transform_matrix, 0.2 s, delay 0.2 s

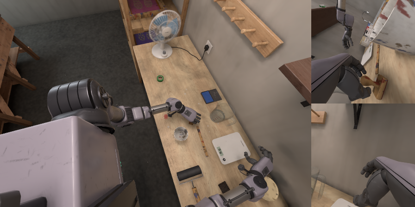R 712 -71 189, 42 53 -74, 85 5 52, 60, tips 15 9 124, 24 85 126, 5 84 125, -14 85 122, -36 85 110. L 511 223 66, 56 -7 -82, -39 86 -34, 37, tips 15 -20 124, 23 -72 126, 5 -73 125, -13 -73 122, -34 -73 109. Base. Camera 177 57 921, 11 39 -91, 96 -28 0
right matrix: -0.313 0.852 0.420 0.712 0.845 0.049 0.532 -0.071 0.432 0.521 -0.736 0.189; gripper: 0.060; thumb: 0.015 0.009 0.124; index: 0.024 0.085 0.126; middle: 0.005 0.084 0.125; ring: -0.014 0.085 0.122; little: -0.036 0.085 0.110
left matrix: -0.727 -0.393 0.563 0.511 -0.513 0.856 -0.065 0.223 -0.456 -0.337 -0.824 0.066; gripper: 0.037; thumb: 0.015 -0.020 0.124; index: 0.023 -0.072 0.126; middle: 0.005 -0.073 0.125; ring: -0.013 -0.073 0.122; little: -0.034 -0.073 0.109
base: 0.000 0.000 0.000

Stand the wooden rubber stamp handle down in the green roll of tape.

right ring: -0.015 0.085 0.122
left matrix: -0.727 -0.393 0.564 0.511 -0.514 0.856 -0.066 0.223 -0.456 -0.337 -0.823 0.066; gripper: 0.023; thumb: 0.015 -0.027 0.124; index: 0.021 -0.062 0.126; middle: 0.005 -0.064 0.125; ring: -0.013 -0.065 0.122; little: -0.032 -0.065 0.109
